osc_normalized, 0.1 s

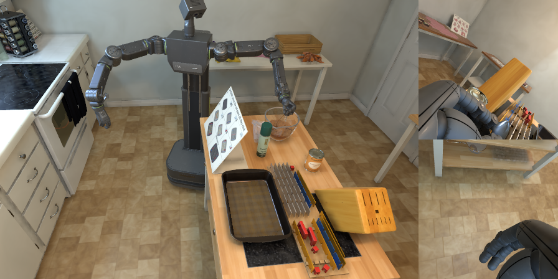R 571 -393 950, -27 -44 -85, 43 74 -52, 30, tips 13 18 105, 20 60 105, 5 61 105, -8 34 55, -18 33 50. L 432 640 1102, 91 -35 -20, -35 -93 4, 0, tips 14 -34 103, 20 -44 106, 5 -40 104, -9 -36 47, -18 -36 43. Base. Camera 1678 447 1894, -75 -14 -64, -20 98 3

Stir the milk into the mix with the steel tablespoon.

[0.000, 0.000, 0.000, 0.000, 0.000, 0.000, 0.25, 0.000, 0.000, 0.000, 0.000, 0.000, 0.000, 0.000, 0.000, 0.000, 0.000, 0.000, 0.000, 0.000, 0.000, 0.000, -0.108, -0.005, -0.001, 0.000, 0.000, 0.000, 1.00, 0.000, 0.000, 0.000, 0.000, 0.000, 0.000, 0.000, 0.000, 0.000, 0.000, 0.000, 0.000, 0.000, 0.000, 0.000, 0.000, 0.000, 0.000]
